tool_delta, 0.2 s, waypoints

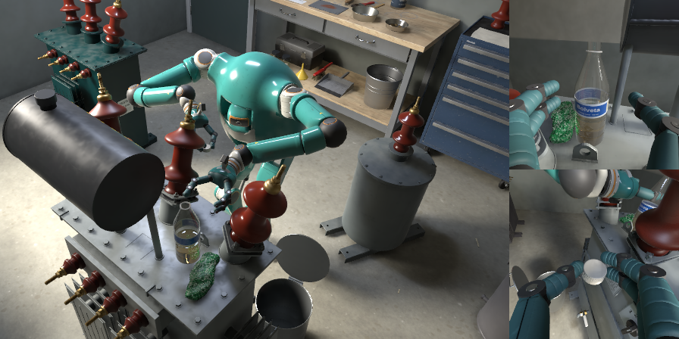R -115 943 1219, 40 37 -84, -82 -27 -51, 23, tips 0 -21 146, 12 16 146, -12 21 147. L -98 885 890, -47 1 -88, -88 0 47, 88, tips 0 53 146, 12 -52 147, -12 -52 146. Camera 1996, 4 65 76, 100 -6 0

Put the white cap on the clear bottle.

R500500500500500500485t500503499i500500500m500495499 L490498530500500500501t500500500i500499500m500500500
